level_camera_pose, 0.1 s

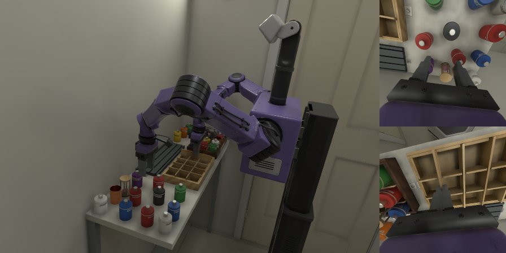R 89 614 1230, 0 100 1, -34 1 -94, 3. L -126 553 925, 0 100 0, -36 0 -93, 57. Base. Camera 677, 3 36 93, 100 -9 0
R522653558500600501466501406003 L468638481500600500464500407057 B500500500

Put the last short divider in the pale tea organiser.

R522657558500600501466501406000
